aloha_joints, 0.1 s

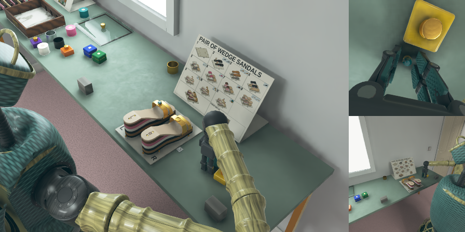R joints 111 78 71 127 -86 -88 -42, 555 -394 21, 1 0 -100, -100 0 -1, 32. Torso joints 476. Base. Camera -228 -795 1138, 58 42 -70, 59 -81 0
[1.938, 1.366, 1.234, 2.214, -1.505, -1.544, -0.736, 0.28, 0.476, 0.000, 0.000, 0.000]

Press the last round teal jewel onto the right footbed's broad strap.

[1.939, 1.364, 1.234, 2.214, -1.504, -1.544, -0.735, 0.19, 0.476, 0.000, 0.000, 0.000]
